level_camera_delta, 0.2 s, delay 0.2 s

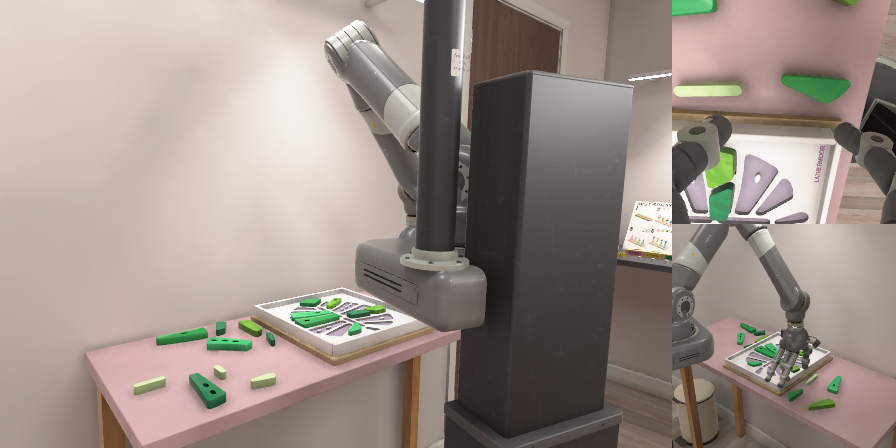R 223 317 1165, 3 100 1, 65 -1 -76, 86, tips 0 -56 176, 30 125 157, 0 53 178, -30 124 157. Base. Camera 1259, 0 12 99, 100 -1 0

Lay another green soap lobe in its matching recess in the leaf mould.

R540517490498511502501t500500500i500500500m500500500r500500500 B500500500
